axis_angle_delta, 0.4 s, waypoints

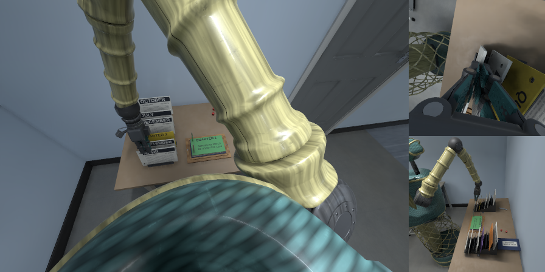R 569 36 871, -23 9 -97, 91 -34 -24, 5. Base. Head -30 54. Camera 114 -37 1476, 51 -29 -81, -50 -87 0

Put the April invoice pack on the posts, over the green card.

position: 0.2 -0.1 0.7; rotation: 0.10 -0.92 0.38 0.1; gripper: 0.0
base: 0.0 0.0 0.0
head: 0.7 -0.3
